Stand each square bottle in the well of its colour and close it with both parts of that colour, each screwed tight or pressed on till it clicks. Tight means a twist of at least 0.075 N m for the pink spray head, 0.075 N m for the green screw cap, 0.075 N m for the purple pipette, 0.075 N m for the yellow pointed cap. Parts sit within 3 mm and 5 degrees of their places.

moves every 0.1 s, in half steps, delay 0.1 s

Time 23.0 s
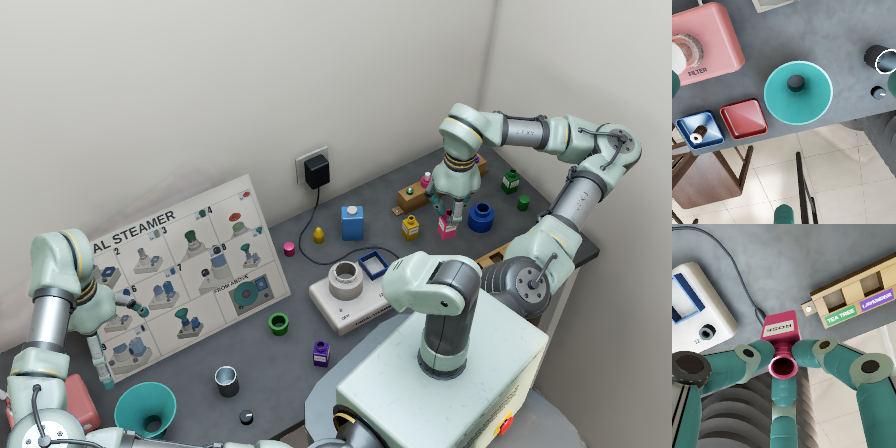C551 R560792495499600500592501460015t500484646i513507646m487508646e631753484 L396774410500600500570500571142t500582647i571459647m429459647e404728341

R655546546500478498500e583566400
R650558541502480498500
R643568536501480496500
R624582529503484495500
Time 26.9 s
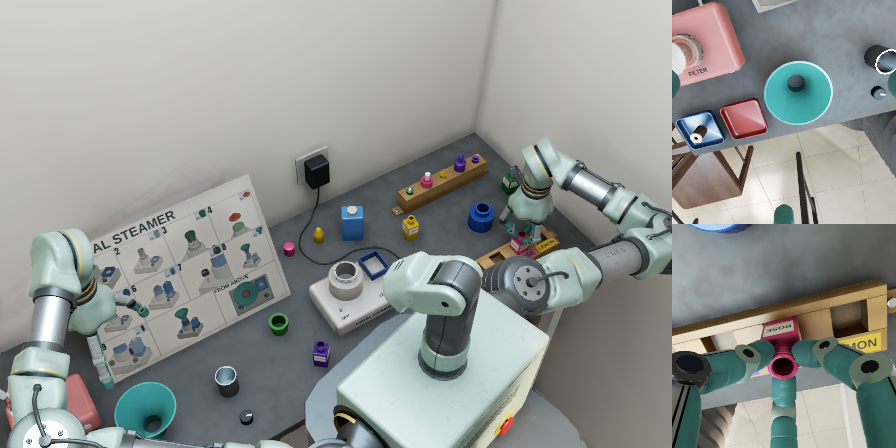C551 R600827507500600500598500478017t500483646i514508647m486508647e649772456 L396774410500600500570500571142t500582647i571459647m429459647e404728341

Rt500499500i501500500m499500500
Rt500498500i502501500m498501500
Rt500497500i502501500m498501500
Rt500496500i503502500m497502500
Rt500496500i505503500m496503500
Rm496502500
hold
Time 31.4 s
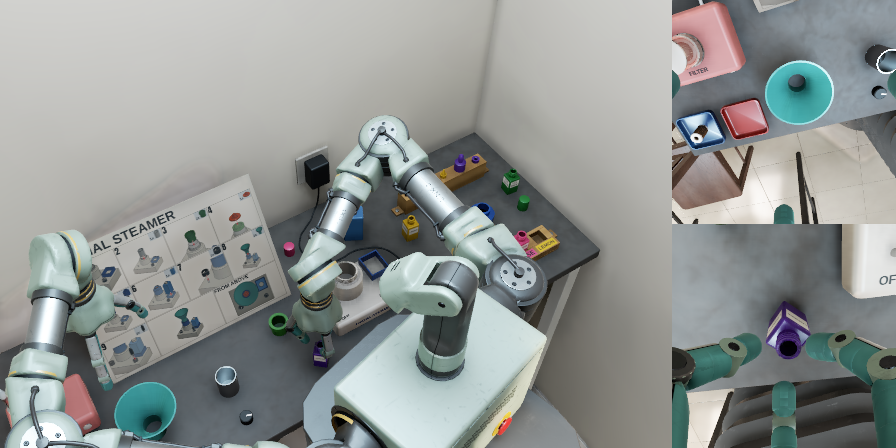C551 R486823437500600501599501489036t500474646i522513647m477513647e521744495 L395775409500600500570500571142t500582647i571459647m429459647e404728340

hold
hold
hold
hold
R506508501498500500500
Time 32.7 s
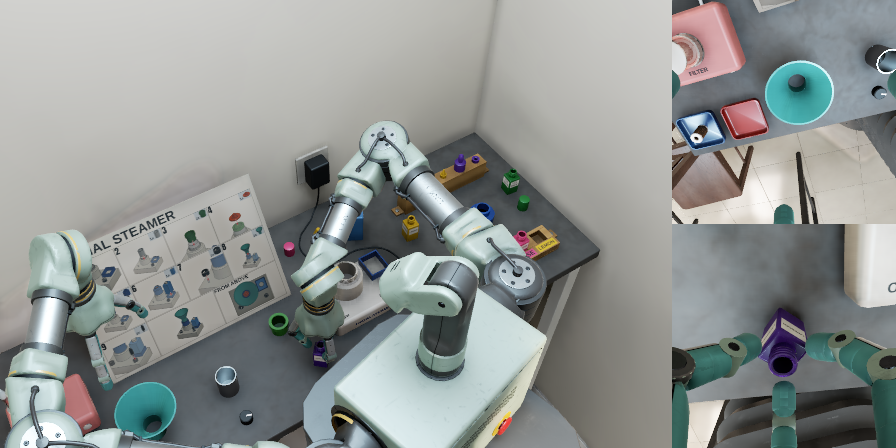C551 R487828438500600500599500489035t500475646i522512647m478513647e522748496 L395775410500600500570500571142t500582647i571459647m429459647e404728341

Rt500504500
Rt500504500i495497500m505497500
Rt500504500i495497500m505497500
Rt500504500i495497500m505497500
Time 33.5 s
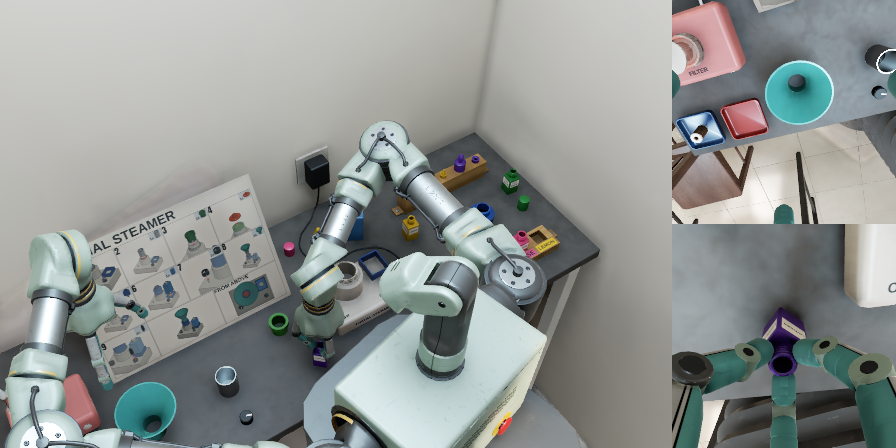C551 R487828438500600500599500489017t500483647i514508647m486508647e522748496 L395775409500600500570500571142t500582647i571459647m429459647e404728341

Rt500511494i484491491m515491491
Rt500508496i488493493m512494493
hold
hold
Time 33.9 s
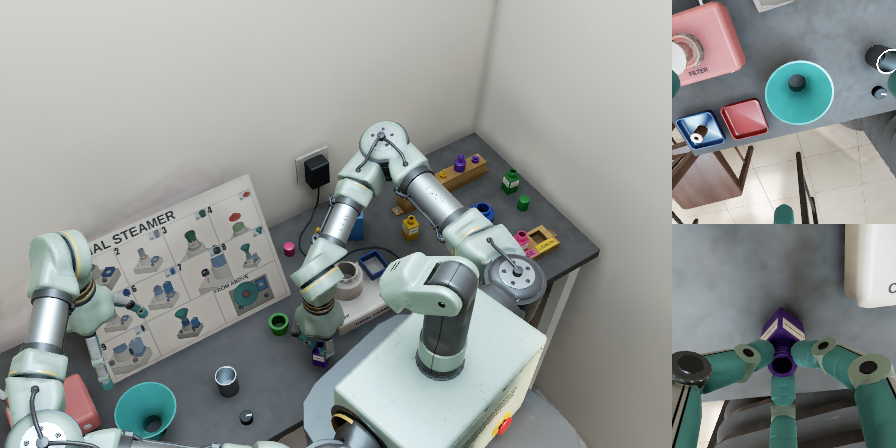C551 R487828438500600500599500489015t500483646i513507647m487507647e522748496 L395775410500600500570500571142t500582647i571459647m429459647e404728341

R502474500t500508496
R504446499
R505412505
R512392514500496498500
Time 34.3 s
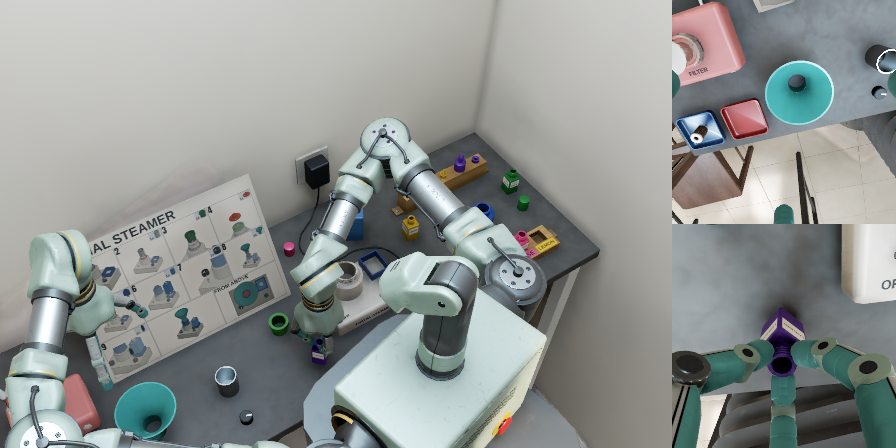C551 R487822438499600500599501490015t500483646i513507647m487507646e523744496 L395775410500600500570500571142t500582647i571459647m429459647e404728341

R523384533500490498500t500509496i487493493m513494493
R539386553500484500500t500511495i485492492m515493492
R559398578500478500500t500512494i484491490m517492490
R576410597500474500500
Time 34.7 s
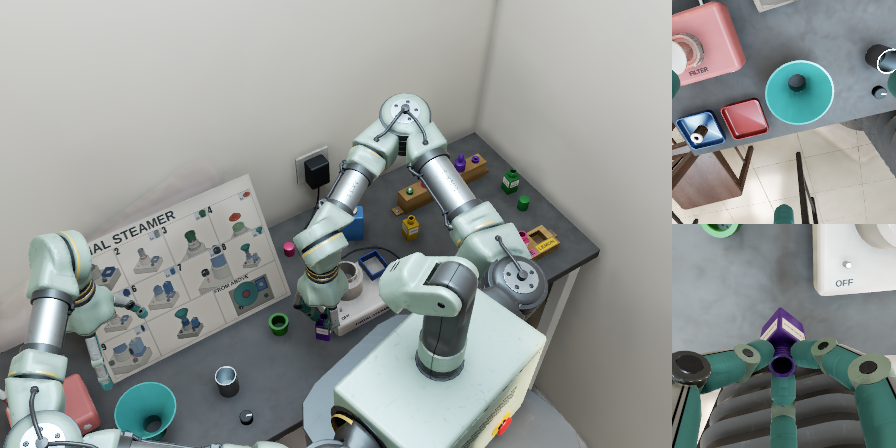C551 R491806443500600500600500495014t500484646i512507646m487507646e529733498 L395775409500600500570500571142t500582647i571459647m429459647e404728340

R593428611500470500500
R606442617500470500500e686466523
R615460615500468500500
R621472612502470500500
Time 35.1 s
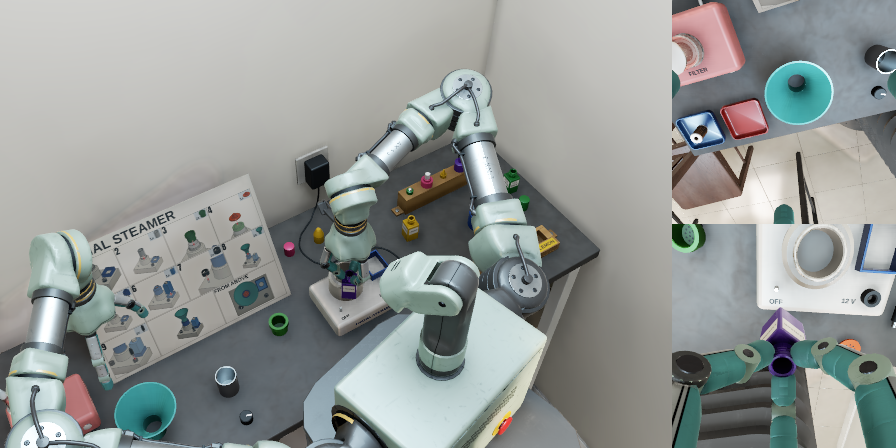C551 R507794463499600500599501513014t500484646i512507646m487507646e564724504 L395775410500600500570500571142t500582647i571459647m429459647e404728340

R628484605502468498500
R633492600502468498500
R640502591502468498500
R645510584500468500500
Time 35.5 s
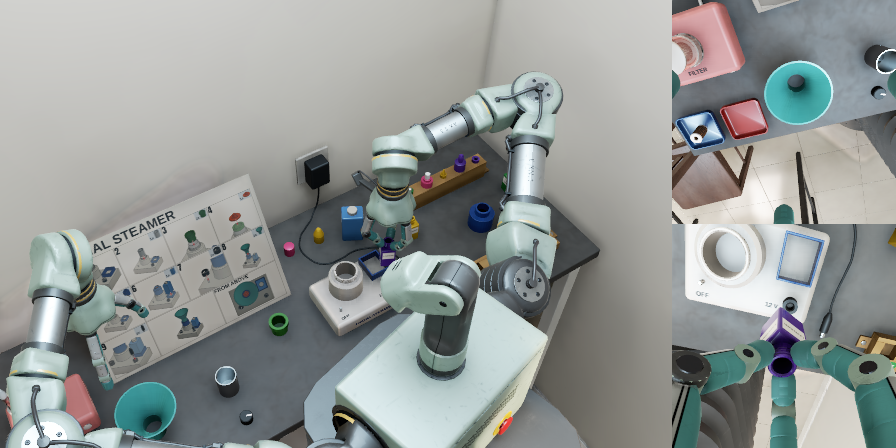C551 R525792478500600500596500528014t500484646i512507646m487507646e587727503 L395774410500600500570500571142t500582647i571459647m429459647e404728341

R650518575502470500500
R652526567502470498500
R653534557502470498500
R653542549502468498500
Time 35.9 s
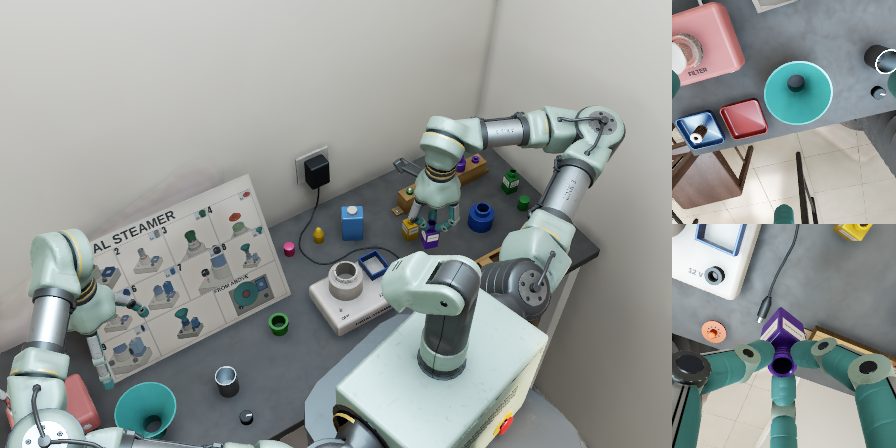C551 R551796492499600500589501545014t500484646i512507646m487507646e622745491 L396774410500600500570500571142t500582647i571459647m429459647e404728341

R652552541502468498500
R651560533502470498500e594618392
R642572524502472498500e580596390
R626582516501476496500e565570399
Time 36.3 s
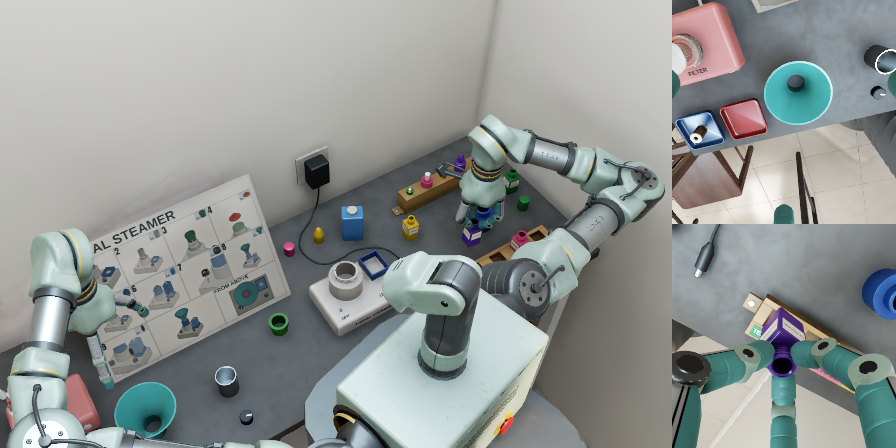C551 R575806498498600499580502560014t500484646i512507646m487507646e639765473 L396774410500600500570500571142t500582647i571459647m429459647e404728341

R593582510501484496500e550540419
R561574504501490496500e532516446
R531548501
hold
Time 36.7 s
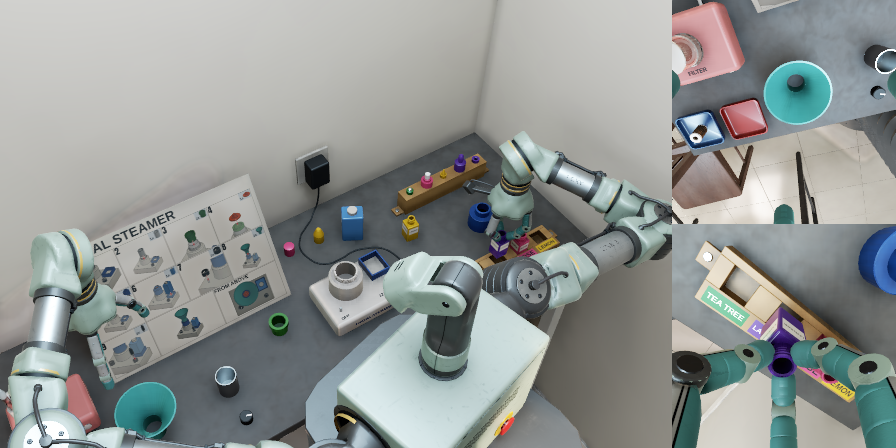C551 R586817499500600499576501565014t500484646i512507646m487507646e645770463 L396774410500600500570500572142t500582647i571459647m429459647e404728341

R504506499
hold
hold
hold
hold
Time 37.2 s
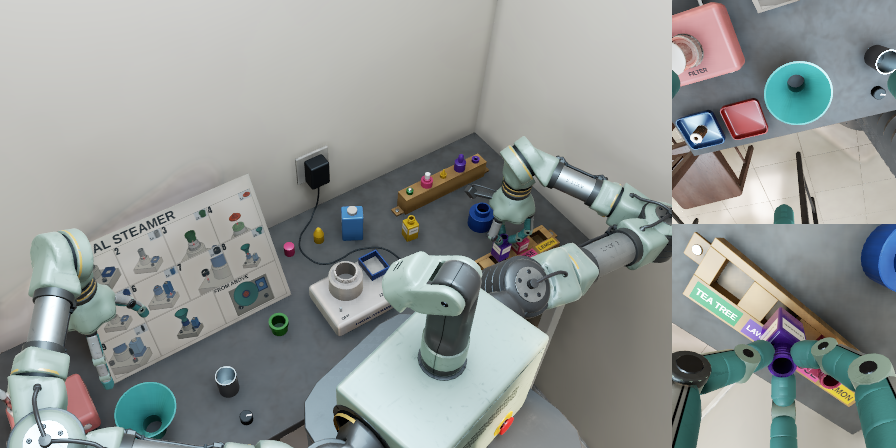C551 R587820500500600500575500566014t500484646i512507646m487507646e646770461 L396774410500600500570500571142t500582647i571459647m429459647e404728341

hold
R497494496
hold
hold
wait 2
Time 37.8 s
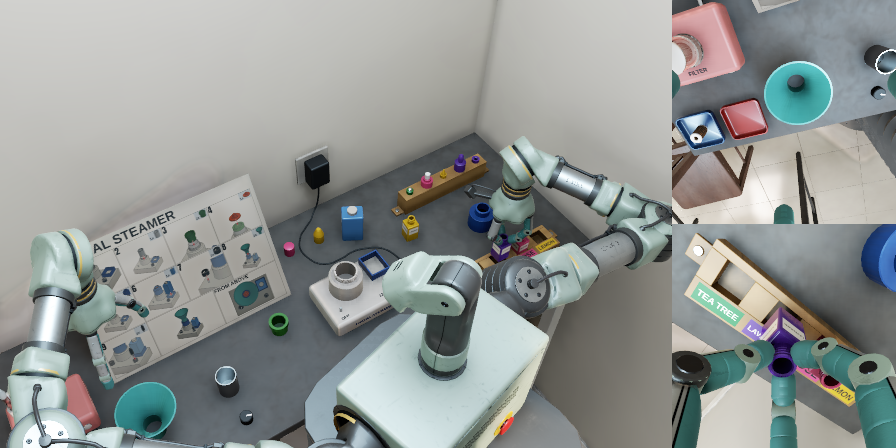C551 R587819499500600500575500566014t500484646i512507646m487507646e646770462 L396774410500600500570500571142t500582647i571459647m429459647e404728341

R499506496
R499516496502500502500
R501524494
R501528496
R501528496e500496500
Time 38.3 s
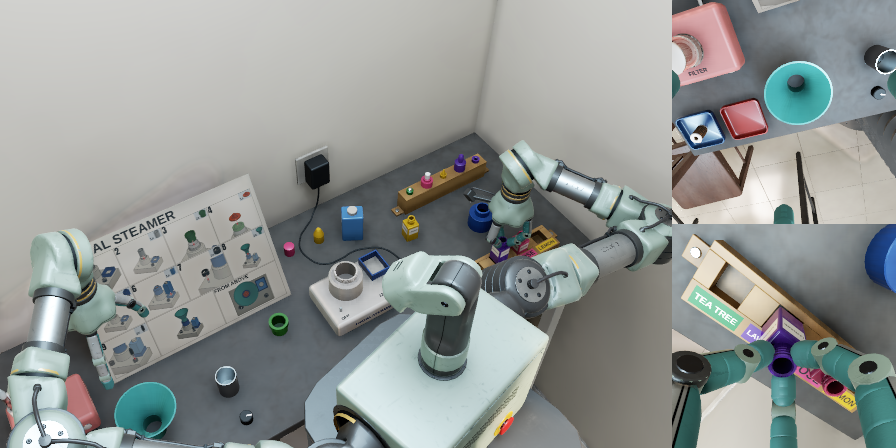C551 R587822499500600500575500566014t500484646i512507646m487507646e646771461 L395774410500600500570500571142t500582647i571459647m429459647e404728341

R502526498e499490504
R502518498e502490502
Ri485490491e500496502
hold
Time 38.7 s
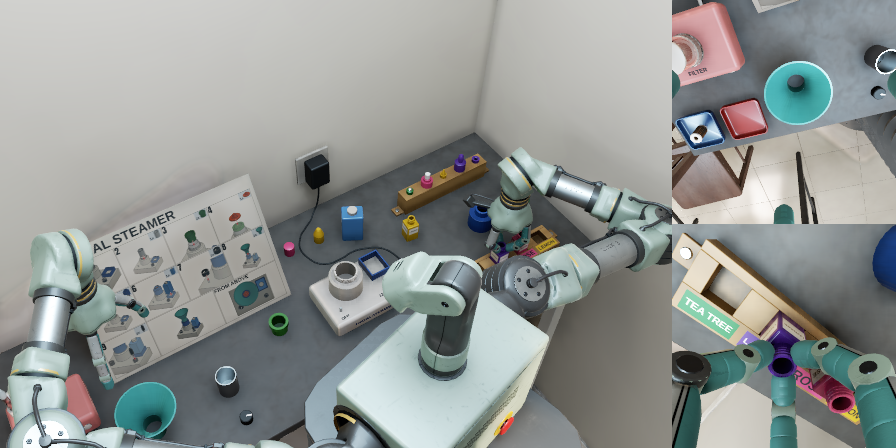C551 R587827499499600500575500566014t500484646i512507646m487507646e647770460 L395774410500600500570500571142t500582647i571459647m429459647e404728341

hold
Rt500509496i488493494m512494494
Rt500503499i496498498m504498498
R500498498t500499500i501500500m499500500
Rt500498500i502501500m498501500
Rt500497500i502501500m498502500
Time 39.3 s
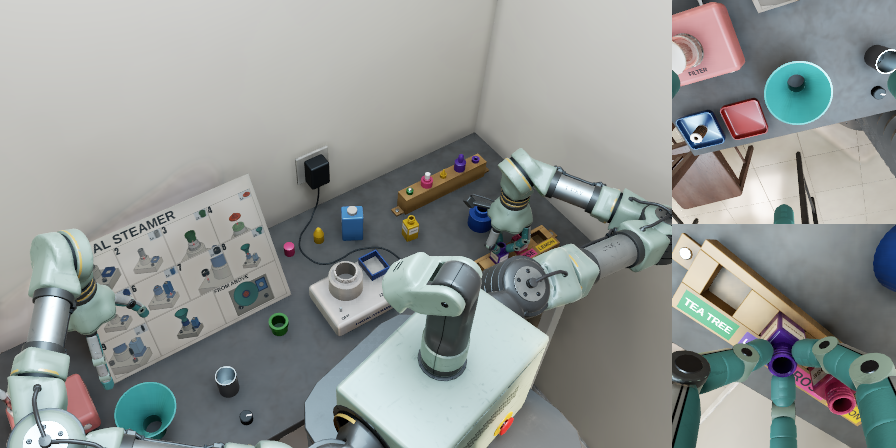C551 R587827499499600501575500566018t500482646i514508647m485508647e647770460 L395774410500600500570500571142t500582647i571459647m429459647e404728341

Rt500496500i503502500m497502500
Rt500496500i505503500m495503500
Rt500498500
Rt500499500i503502500
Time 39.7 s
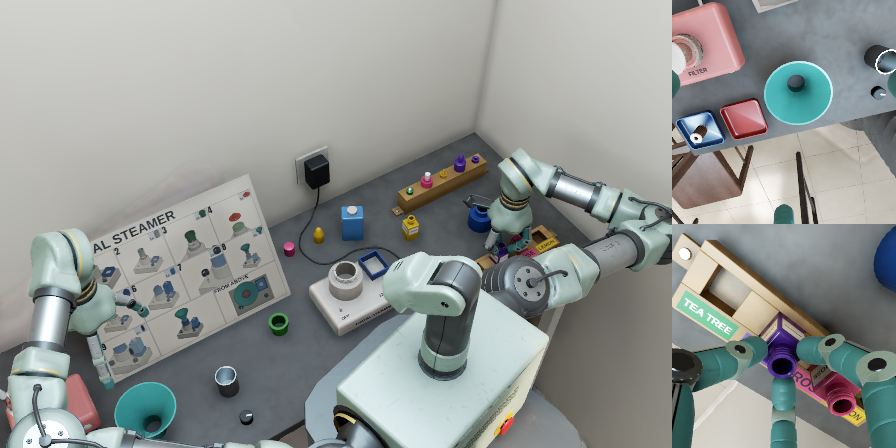C551 R587827499499600500575500566027t500478646i518510647m481511647e647771460 L396774410500600500570500571142t500582647i571459647m429459647e404728341

hold
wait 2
R498478498t500497500i503502500m497502500
R492458501
R466446514500502500500
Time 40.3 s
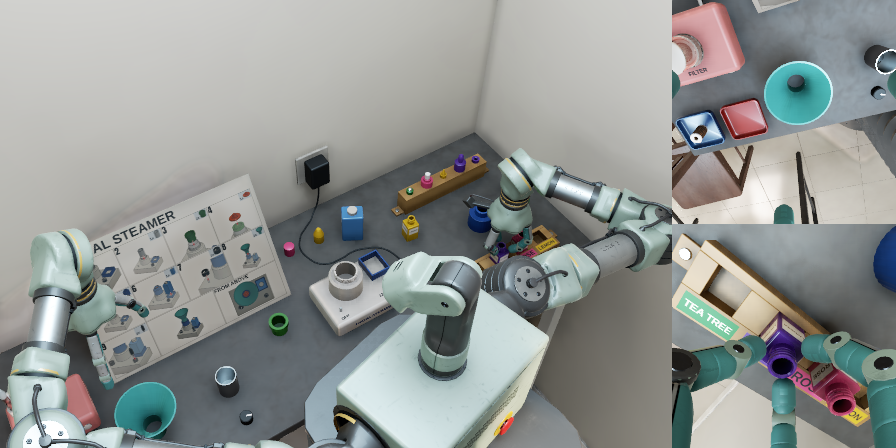C551 R587826499499600500575500566031t500477646i520511647m480512647e647770460 L396774410500600500570500571142t500582647i571459647m429459647e404728341

R433446527500506500500e454464580
R396458545500512500500e429436615
R372470559500514500500e404412633
R354484564500516500500e382396636
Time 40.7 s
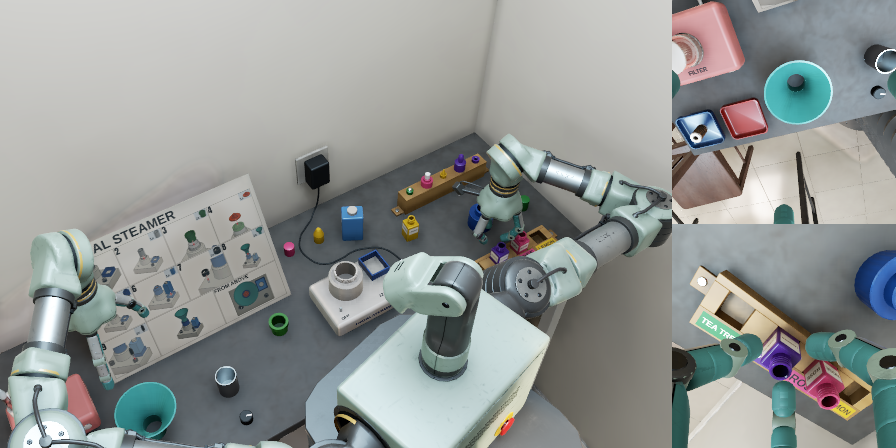C551 R576818504500600501578500563036t500475646i523513647m477513647e638761476 L396774410500600500570500572142t500582647i571459647m429459647e404728341

R350496564500516500500e366402628
R352506562500516500500
R359514559502516502500
R382524547
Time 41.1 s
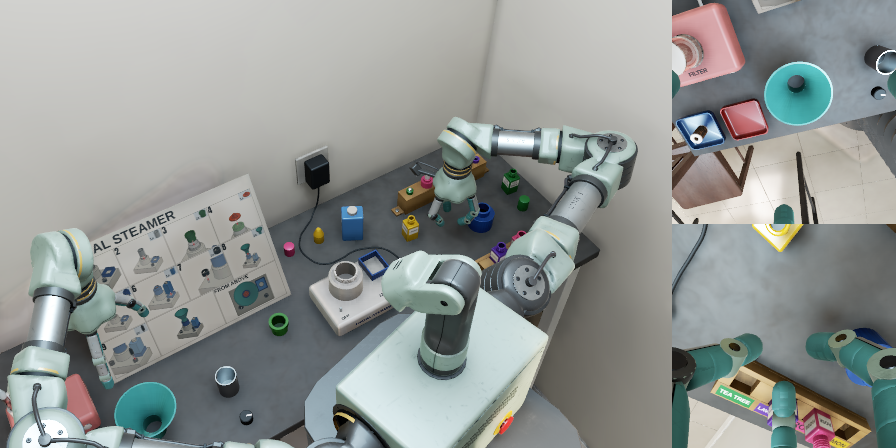C551 R553818515501600500583499556036t500475646i523513647m477513647e616747495 L395775410500600500570500571142t500582647i571459647m429459647e404728341

R412528534502508502500
R451524520500504502500
hold
hold
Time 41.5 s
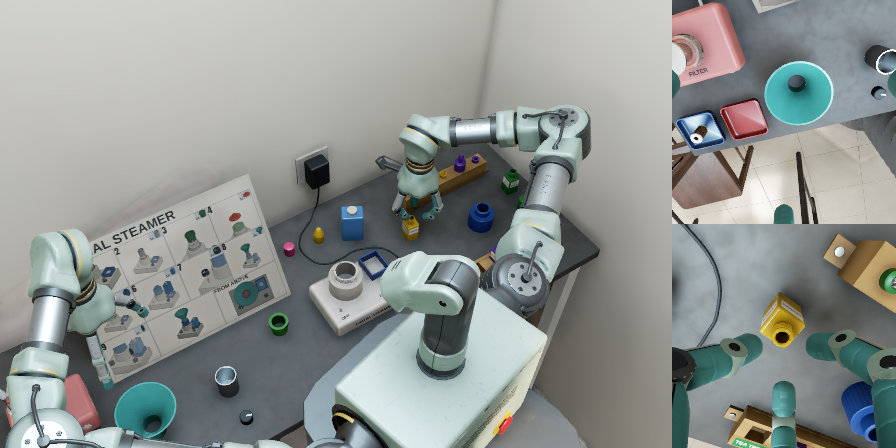C551 R538822521501600500585499552036t500475646i523513647m477513647e604745501 L395775410500600500570500571142t500582647i571459647m429459647e404728341

R500498498
hold
hold
R500508498
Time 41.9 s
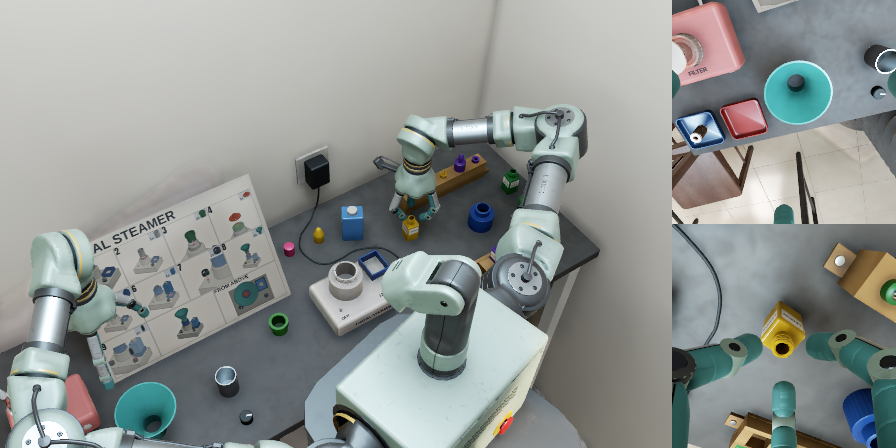C551 R538823521500600500585500552036t500475646i523513647m477513647e604745501 L396774410500600500570500572142t500582647i571459647m429459647e404728341

R499518496
R499526496 L502498498
R499528496
R500520498
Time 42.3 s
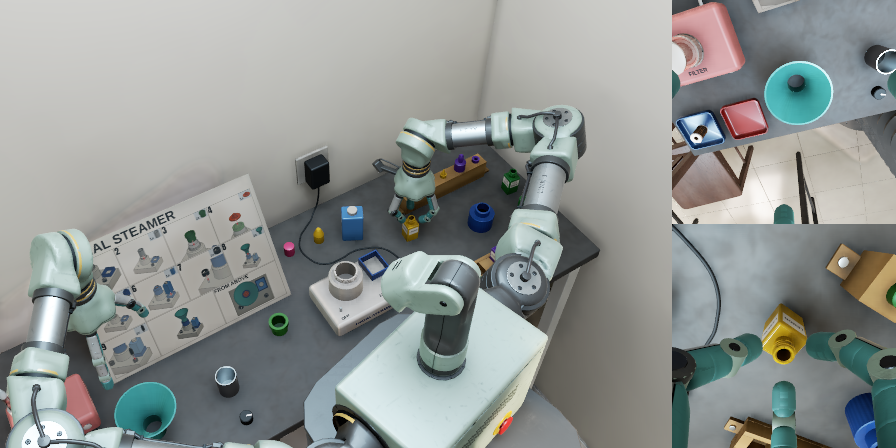C551 R538826521500600500585500552036t500475646i523513647m477513647e603746501 L395774410500600500570500572142t500582647i571459647m429459647e404728341

hold
hold
Rt500503501i496498500m504498500
Rt500504501i495497500
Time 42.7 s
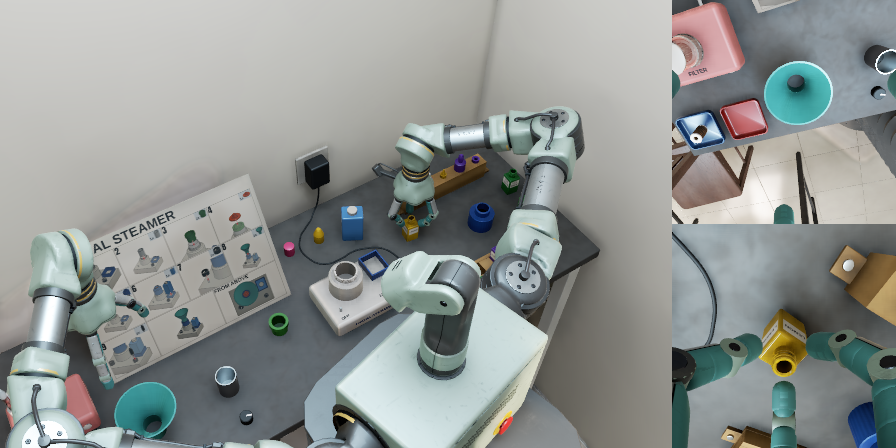C551 R538828521500600500585500552036t500475646i523513647m477513647e603746502 L395774410500600500570500571142t500582647i571459647m429459647e404728341

Rt500505500i495497500m504497500
Rt500506500i495497500m505497500
Rt500506500i495497500
Rt500505500i495497500m505497500
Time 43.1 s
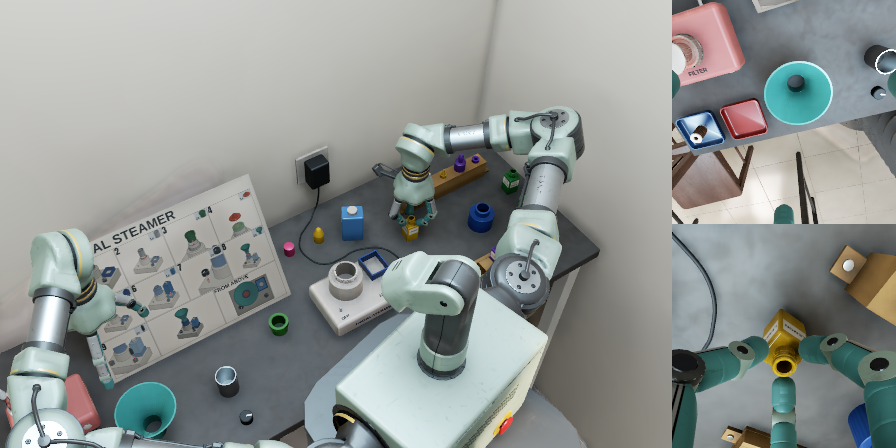C551 R538828521500600500585500552024t500480647i517510647m482510647e603746502 L396774410500600500570500571142t500582647i571459647m429459647e404728341

Rt500506500i495497500m505497500
Rt500506500i495497500m505497500
Rt500501500m501500500
Rt500505497i493496496m507496496
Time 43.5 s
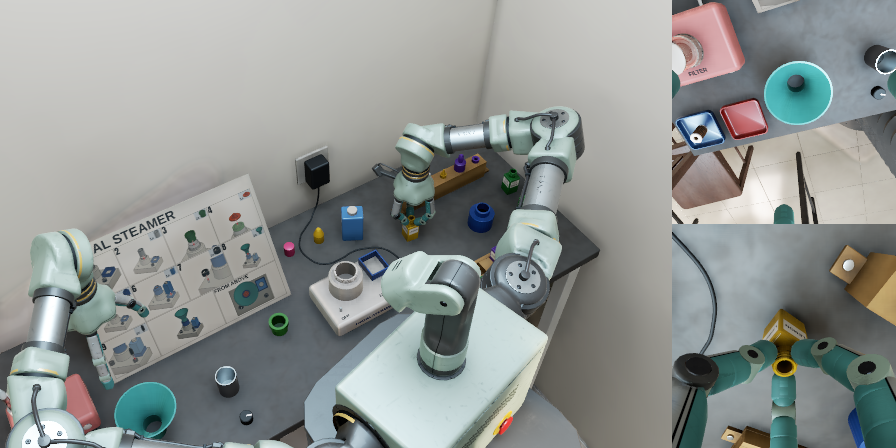C551 R538828521500600500585500552013t500486648i512507648m486508648e603746502 L395774410500600500570500571142t500582647i571459647m429459647e404728341

Rt500510494i487492491m513492492
Ri487493492
Ri488494493m512493493
hold
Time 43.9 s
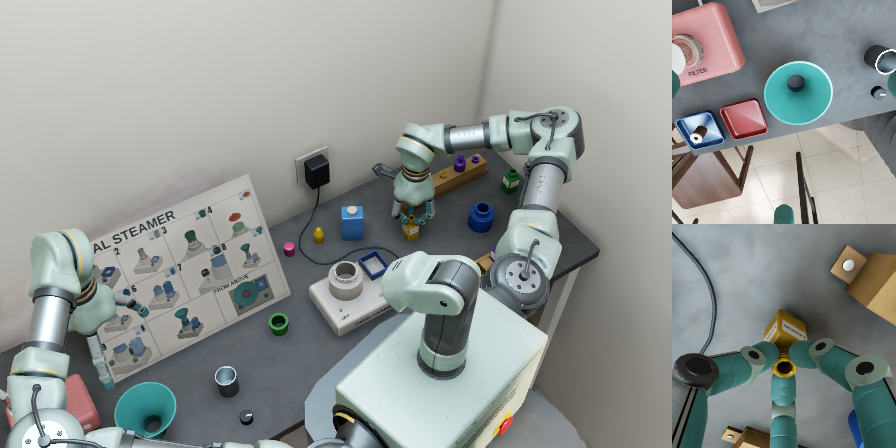C551 R538828521500600500585500552011t500487646i511506647m487507647e603746501 L395774410500600500570500571142t500582647i571459647m429459647e404728341

hold
R508478497
R520458497
R548436494
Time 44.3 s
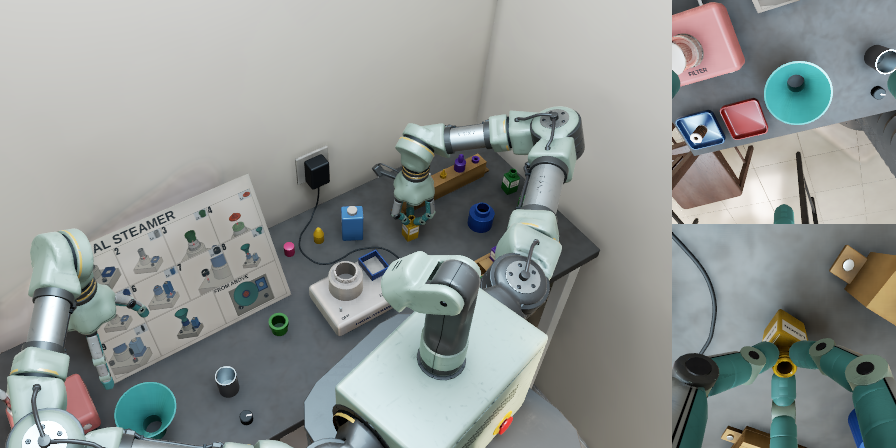C551 R538828521500600500585500552011t500487646i511506647m487507646e603746501 L396774410500600500570500571142t500582647i571459647m429459647e404728341

R580424491500498500500
R609422487t500510495i486493492m513493492
R627426486500496500500t500511494i485492490m515492491
R637434484500496500500t500512493i483491489m516491490
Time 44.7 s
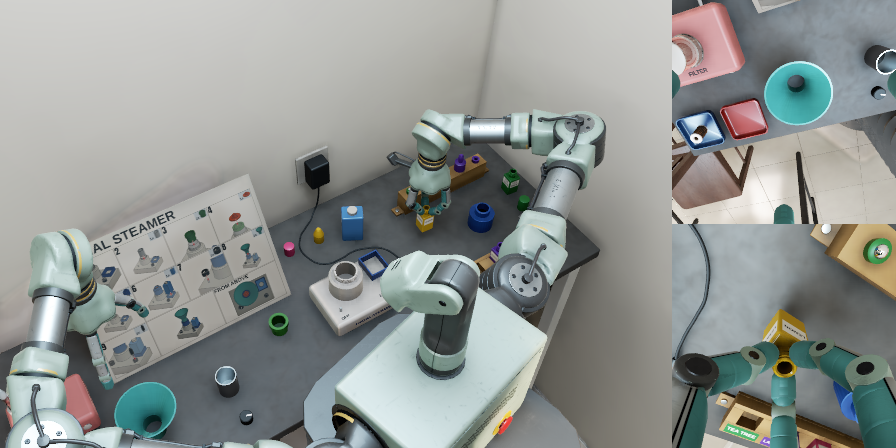C551 R551816520500600501585500553011t500487646i511506647m487507646e619748493 L395774410500600500570500571142t500582647i571459647m429459647e404728341

R643442483
R645452483498496498500t500512494i484491490
R647458483498496498500e578566417
R651468482498494498500
